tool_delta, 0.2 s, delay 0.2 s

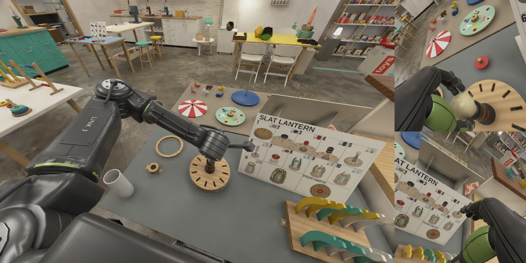R 422 218 133, 1 100 1, 53 -1 85, 96, tips 15 -12 123, 21 106 124, 4 106 125, -13 107 122, -28 104 102. L 59 459 311, 0 100 0, -2 0 -100, 51, tips 15 -14 124, 24 -79 125, 6 -80 126, -10 -40 66, -22 -39 60. Base. Head 17 46. Camera 1414, 0 72 70, 100 0 0

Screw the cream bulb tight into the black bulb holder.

R500500500 L500502500500499423489t500495500i500505500m500506500r500500499l500500500 B500500500 E499500
